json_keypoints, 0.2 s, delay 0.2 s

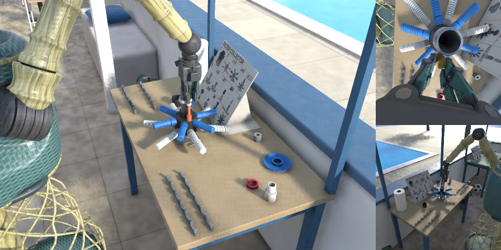R 691 -177 1043, 1 2 -100, 96 -27 0, 20. Base. Camera -61 -1192 1775, 48 67 -57, 80 -60 -2
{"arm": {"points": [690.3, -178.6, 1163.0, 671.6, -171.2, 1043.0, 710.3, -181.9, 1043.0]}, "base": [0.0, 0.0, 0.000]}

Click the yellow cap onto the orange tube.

{"arm": {"points": [691.6, -176.7, 1148.2, 681.9, -173.6, 1028.2, 701.2, -178.9, 1028.2]}, "base": [0.1, 0.0, 0.000]}
